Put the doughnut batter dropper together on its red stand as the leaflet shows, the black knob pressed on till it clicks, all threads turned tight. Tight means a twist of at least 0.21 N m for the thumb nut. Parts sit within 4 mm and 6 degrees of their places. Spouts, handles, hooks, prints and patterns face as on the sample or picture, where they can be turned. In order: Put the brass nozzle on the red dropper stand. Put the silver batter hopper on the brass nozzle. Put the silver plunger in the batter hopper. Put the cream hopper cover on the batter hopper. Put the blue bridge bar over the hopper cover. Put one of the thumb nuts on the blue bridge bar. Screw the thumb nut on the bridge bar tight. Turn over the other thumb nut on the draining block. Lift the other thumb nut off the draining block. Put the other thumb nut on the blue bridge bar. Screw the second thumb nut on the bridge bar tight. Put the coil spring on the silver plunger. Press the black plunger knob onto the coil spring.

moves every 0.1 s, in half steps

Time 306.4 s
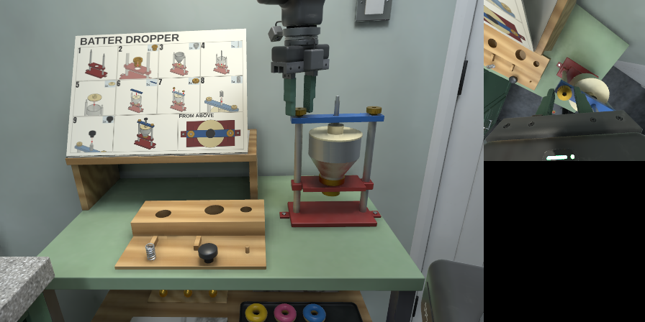C521 R528538411500600500576500565038e546425339

R500500498500390500500
R500498498500392500500
R502498498500392500500
R500498498500390500500
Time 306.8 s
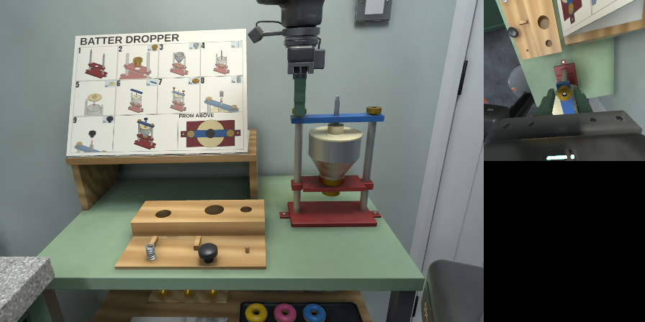C521 R528538412500600500504500600038e546425339

R500498498500390500500
R500498496500392502500
R502498496500392502500
R502498498502390500500
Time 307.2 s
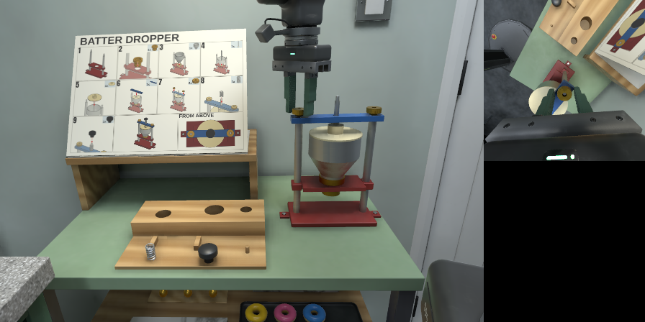C521 R528538411500600499437500577038e546425339

R500498498502390500500
R500498498500396500483
R500500498500414500500
R500500498500438500500
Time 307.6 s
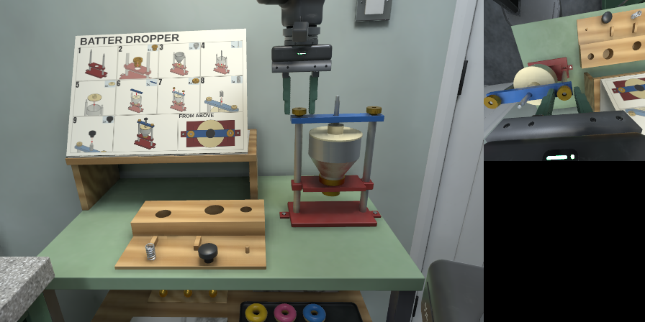C521 R528538412500600500400500502038e546425339

R500498496500468500500
R500498496500490500500
hold
R500498498500500500492
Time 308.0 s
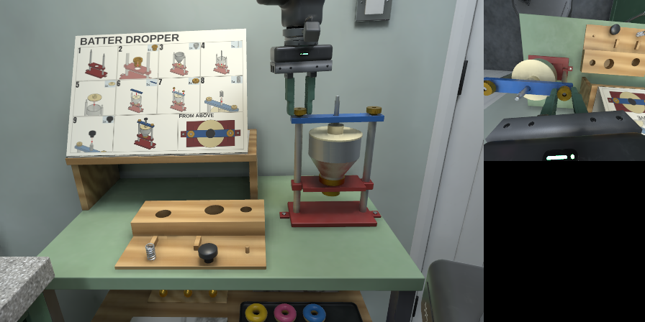C521 R528538412500600500401500487026e546425339

hold
hold
R500498498500548500500
R500498498500594500500
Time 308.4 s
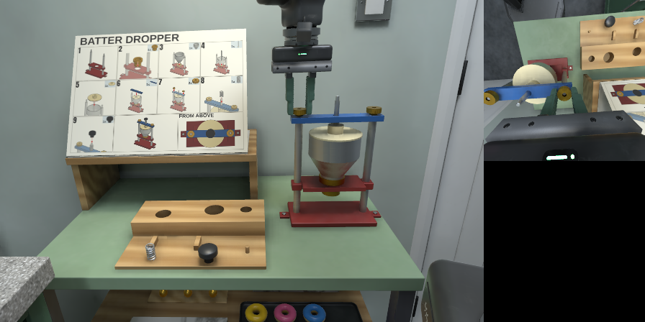C521 R528538412500600500401500512026e546425339

R500498498500608500500
R500498498500608500500
R500498498500608500500
R500498498500608500500
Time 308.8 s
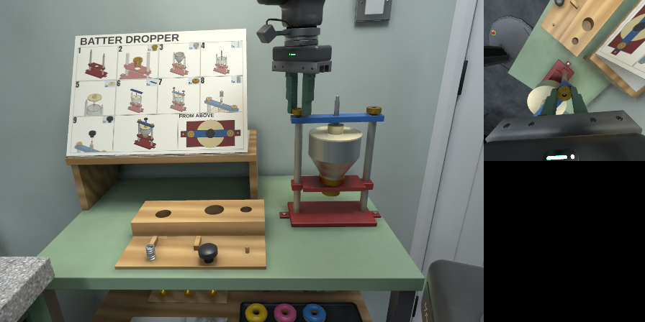C521 R528539412500600500441500581026e546425339

R502498498500610500500
R502498496500610498500
R502498496500610498500
R500498496500608500500
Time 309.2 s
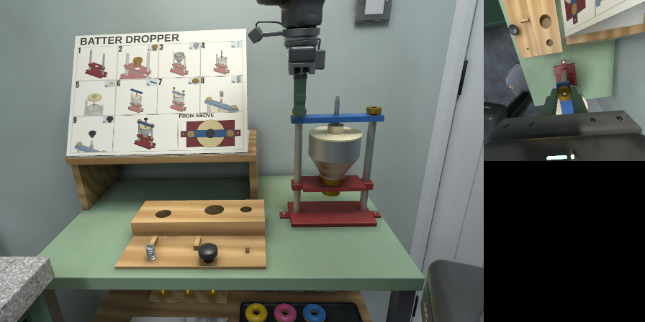C521 R528539412500600500520500598026e546425339

R500498496500608500500
R500498496500610500500
R502498496500610500500
R502498496500608500500
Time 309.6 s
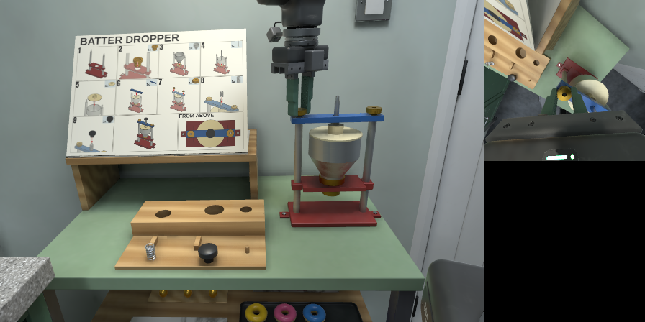C521 R528539412500600500586500551026e546425339

R502498496500608500500
R500498496500610498500
R500498496500610498500
R500498496500610500500
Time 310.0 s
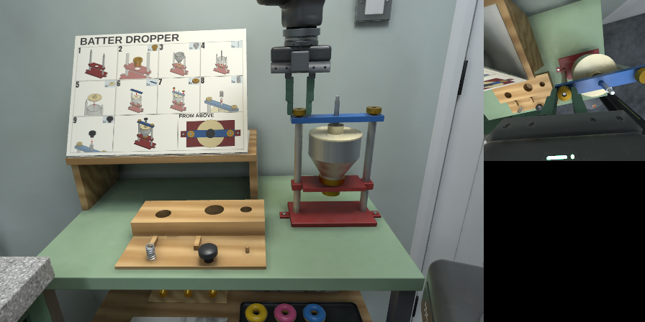C521 R528539412500600500596500471026e546425339

R500498496500610500500
R500498496500608500500
R500498496500608500500
R500498496500610500500
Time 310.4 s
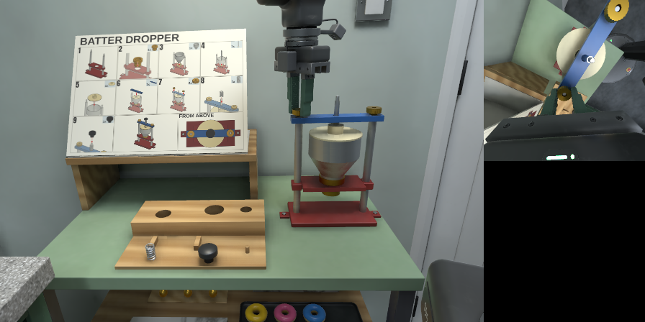C521 R528539412500600500553500415026e546425339

R500498496500610500500
R500498496500610500500
R500498496500608500500
R500498496500604500512
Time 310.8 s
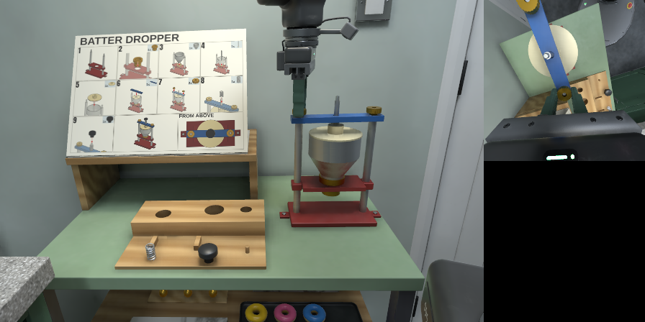C521 R528539412500600500464500407026e546425339

R500498496500586500500
R500498498500562500500
R500498498500534500500
R500498498500504500500
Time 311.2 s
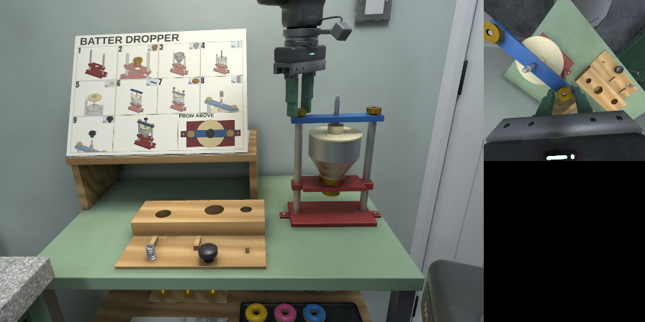C521 R528539412500600500431500428038e546425339

R502498498500454500500
R502498498500412500500
R500498496500394500500
R500498496500392500500
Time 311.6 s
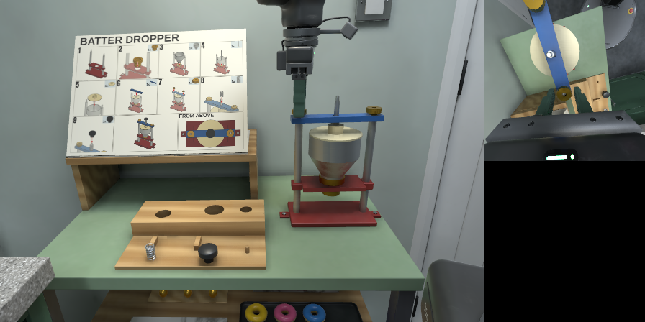C521 R528539411500600500489500401038e546425339

R500498498500390500500
R500500498500390500500
R500500498500392500500
R500498498500392500500
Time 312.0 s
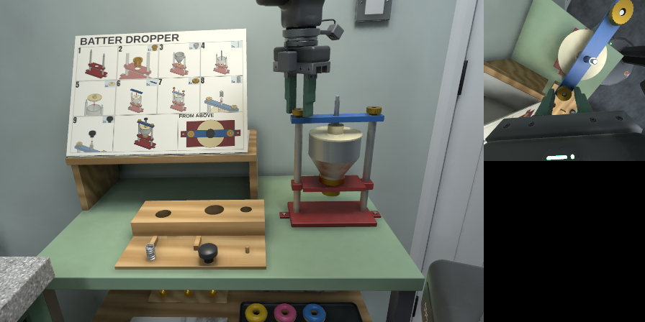C521 R528539412501600500566499425038e546425339

R500498496500390502500
R500498496500390502500
R502498498500392500500
R502498498500392500500
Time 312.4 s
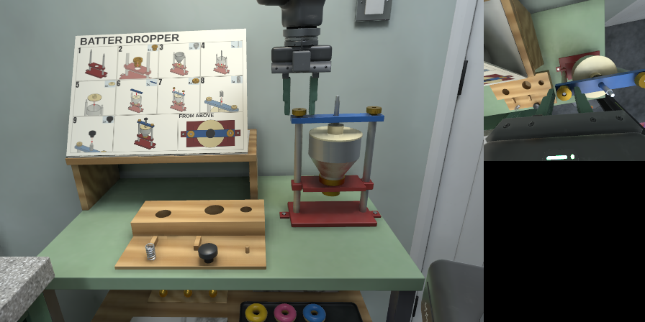C521 R528539412500600500600500498038e546425339

R500498498500390500500
R500498498500390500500
R500498496500392500500
R500498496500392500500
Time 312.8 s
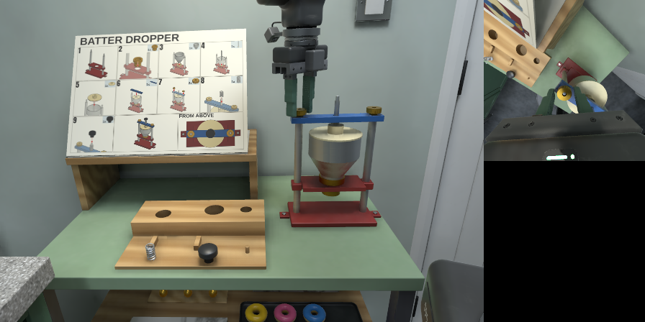C521 R528539412500600500569500572038e546425339

R500498498500390500500
R500500498500390500500
R502500498500392500500
R502498496500392500500
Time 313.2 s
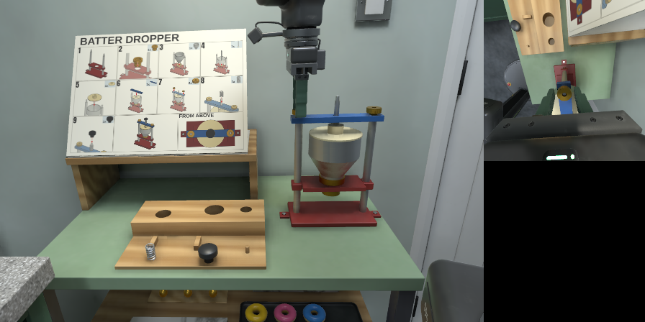C521 R528539412500600500493500600038e546425339

R500498496500392500500
R500498498500390502500
R500498498500390502500
R500498498500394500483
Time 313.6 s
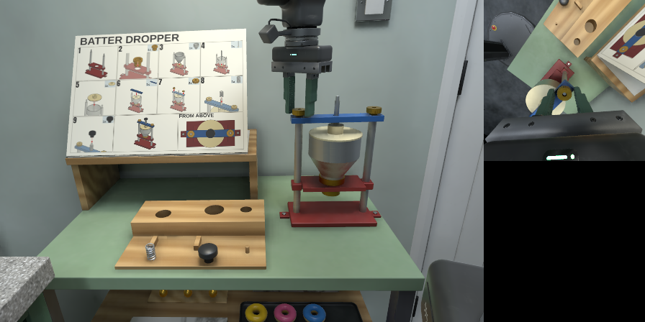C521 R528539412500600500422500562038e546425339

R500498498502404500500
R500498498500418500500
R502498496500452500500
R500500498500492500500
